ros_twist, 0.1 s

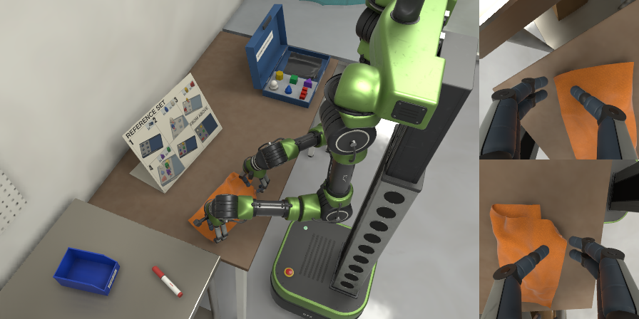R 358 117 69, 0 0 -100, -100 -2 0, 30, tips 0 -24 145, 12 23 146, -12 23 147. L 414 355 58, 0 14 -99, 82 -57 -8, 34, tips 0 26 146, 12 -25 147, -12 -25 147. Base. Camera 48 952 1363, 25 -57 -78, -92 -40 -1

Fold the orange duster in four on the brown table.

right_twist: {linear: {x: -0.003, y: -0.014, z: -0.022}, angular: {x: 0.02, y: -0.07, z: 0.74}}
right_gripper: {position: 0.030}
right_thumb: {thumb_x: 0.000, thumb_y: 0.000, thumb_z: 0.000}
right_index: {index_x: 0.000, index_y: 0.000, index_z: 0.000}
right_middle: {middle_x: 0.000, middle_y: 0.000, middle_z: 0.000}
left_twist: {linear: {x: -0.015, y: 0.004, z: -0.048}, angular: {x: 0.00, y: 0.00, z: 0.00}}
left_gripper: {position: 0.035}
left_thumb: {thumb_x: 0.000, thumb_y: 0.000, thumb_z: 0.000}
left_index: {index_x: 0.000, index_y: 0.000, index_z: 0.000}
left_middle: {middle_x: 0.000, middle_y: 0.000, middle_z: 0.000}
cmd_vel: {linear: {x: 0.000, y: 0.000}, angular: {z: 0.00}}
